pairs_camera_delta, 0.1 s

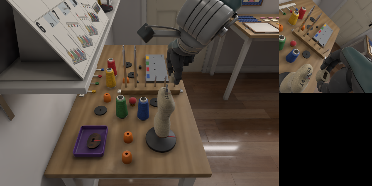R 103 -49 516, 6 76 65, -5 -65 76, 26, tips 15 27 124, 24 67 125, 6 67 125, -10 41 59, -21 41 53. Base. Camera 591, -1 -77 -63

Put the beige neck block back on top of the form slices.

position x=+0 y=+1 z=+0 rotation rx=+0.1 ry=-0.5 rz=+0.2 grip=-15 thumb thumb_x=+0 thumb_y=+6 thumb_z=-1 index index_x=+0 index_y=-2 index_z=-1 middle middle_x=+0 middle_y=-3 middle_z=-1 ring ring_x=+0 ring_y=-1 ring_z=+0 little little_x=+0 little_y=+0 little_z=+0 | base forward=+0 left=+0 turn_left=+0.0
